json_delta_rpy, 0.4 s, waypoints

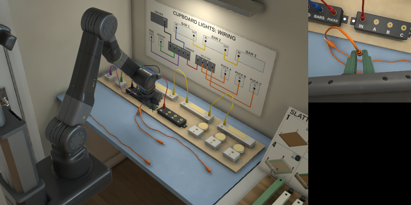R 552 15 109, 33 10 -94, 27 -96 -1, 12. Camera -469 -954 1233, 57 54 -61, 69 -72 1

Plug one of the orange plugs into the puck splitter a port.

{"arm": {"position": {"x": 27.9, "y": -55.6, "z": -2.4}, "rotation": {"roll": 3.1, "pitch": -10.7, "yaw": 14.2}, "grip": 0.00}}
